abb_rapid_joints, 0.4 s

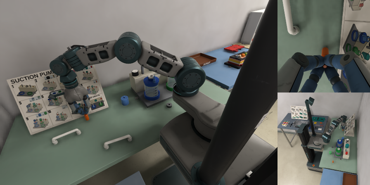R joints -1 -61 53 54 -1 73 108, 465 460 75, 0 0 -100, 71 -71 0, 7, tips 0 -10 158, 13 0 158, 0 16 158, -11 0 159. Torso joints 588. Base. Camera -130 376 534, 75 -30 -59, -43 -90 -9
MoveAbsJ [-0.8,-61.5,53.4,53.8,-0.5,72.9,107.7], vmax, fine, tool0;
g_MoveTo 6.7;
Set_thumb [0.0,-10.0,157.9];
Set_index [12.8,0.0,158.1];
Set_middle [0.0,15.7,157.7];
Set_ring [-11.2,0.0,159.1];
Set_torso [587.7];
Set_base [0.0,0.0,0.0];

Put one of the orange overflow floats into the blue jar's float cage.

MoveAbsJ [4.2,-65.3,44.1,58.6,-0.6,77.3,106.7], vmax, fine, tool0;
g_MoveTo 0.0;
Set_thumb [0.0,0.8,152.6];
Set_index [-1.2,0.0,150.1];
Set_middle [0.0,1.2,150.5];
Set_ring [2.0,0.0,150.3];
